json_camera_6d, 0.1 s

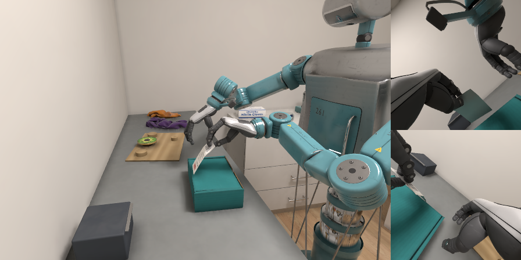R 20 40 863, 4 97 26, -99 7 -11, 50, tips 16 14 125, 21 79 126, 4 79 126. L 52 43 719, -72 68 13, 68 66 31, 0, tips 15 -40 124, 21 -52 124, 4 -54 124. Base. Camera 443, -3 -95 -32
{"right": {"position": [0.020, 0.040, 0.863], "rotation": [0.121, 0.250, -0.961, -0.992, 0.070, -0.107], "gripper": 0.050, "thumb": [0.016, 0.014, 0.125], "index": [0.021, 0.079, 0.126], "middle": [0.004, 0.079, 0.126]}, "left": {"position": [0.052, 0.043, 0.719], "rotation": [-0.129, -0.314, 0.940, 0.681, 0.661, 0.314], "gripper": 0.000, "thumb": [0.015, -0.040, 0.124], "index": [0.021, -0.052, 0.124], "middle": [0.004, -0.054, 0.124]}, "base": [0.000, 0.000, 0.000]}

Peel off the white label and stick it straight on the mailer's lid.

{"right": {"position": [0.020, 0.040, 0.863], "rotation": [0.121, 0.250, -0.961, -0.992, 0.069, -0.107], "gripper": 0.050, "thumb": [0.016, 0.014, 0.125], "index": [0.021, 0.079, 0.126], "middle": [0.004, 0.080, 0.126]}, "left": {"position": [0.052, 0.044, 0.719], "rotation": [-0.128, -0.315, 0.940, 0.683, 0.660, 0.314], "gripper": 0.000, "thumb": [0.015, -0.043, 0.122], "index": [0.021, -0.050, 0.123], "middle": [0.004, -0.053, 0.124]}, "base": [0.000, 0.000, 0.000]}
